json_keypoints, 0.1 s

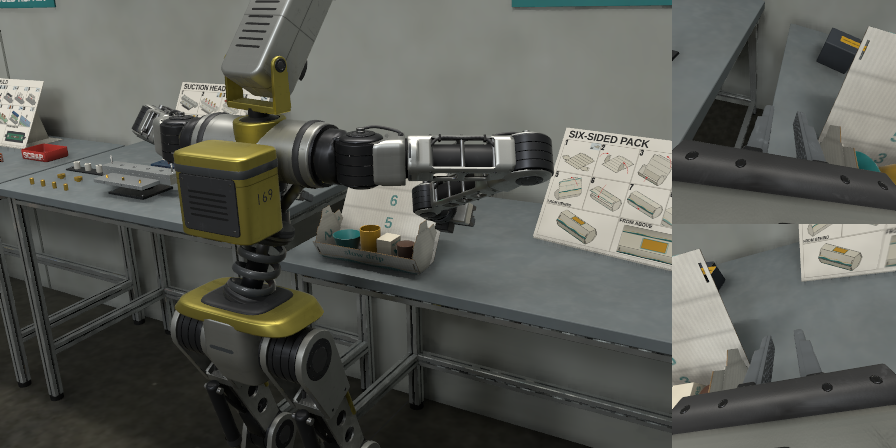R 465 -228 933, 87 0 -50, 1 -100 0, 26. L 463 230 934, 86 1 -50, 1 -100 0, 26. Base. Camera -1103 -960 1545, 77 54 -33, 55 -83 -6
{"right": {"points": [360.8, -229.0, 992.5, 464.5, -205.4, 932.5, 464.8, -251.6, 932.6]}, "left": {"points": [358.9, 229.0, 994.2, 462.8, 206.8, 933.8, 462.4, 253.0, 933.8]}, "base": [0.0, 0.0, 0.000]}

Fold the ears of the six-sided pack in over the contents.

{"right": {"points": [374.3, -203.8, 979.9, 478.0, -180.0, 919.7, 478.4, -226.2, 919.8]}, "left": {"points": [371.8, 204.3, 980.9, 475.6, 181.9, 920.4, 475.3, 228.1, 920.4]}}
